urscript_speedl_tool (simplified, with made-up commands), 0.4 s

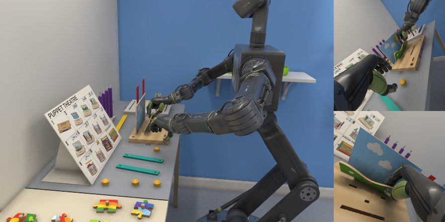R -67 536 1485, -43 90 -2, -89 -42 18, 0, tips 15 38 124, 24 52 125, 6 54 125, -10 43 56, -22 41 51. L -7 516 1191, -26 87 42, 46 49 -74, 45, tips 15 -17 124, 21 -76 125, 4 -77 125, -12 -78 122, -27 -79 109. Base. Camera 1413, 1 32 95, 100 -2 0

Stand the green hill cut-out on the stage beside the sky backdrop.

right: speedl(in_tool([-0.007, 0.031, 0.012, 0.21, -0.01, -0.04]), a=5)
right: rq_move(255)
right: set_thumb([0.000, 0.000, 0.000])
right: set_index([0.000, 0.000, 0.000])
right: set_middle([0.000, 0.000, 0.000])
right: set_ring([0.000, 0.000, 0.000])
right: set_little([0.000, 0.000, 0.000])
left: speedl(in_tool([0.000, 0.000, 0.000, 0.00, 0.00, 0.00]), a=5)
left: rq_move(134)
left: set_thumb([0.000, 0.000, 0.000])
left: set_index([0.000, 0.000, 0.000])
left: set_middle([0.000, 0.000, 0.000])
left: set_ring([0.000, 0.000, 0.000])
left: set_little([0.000, 0.000, 0.000])
set_base([0.000, 0.000, 0.000])
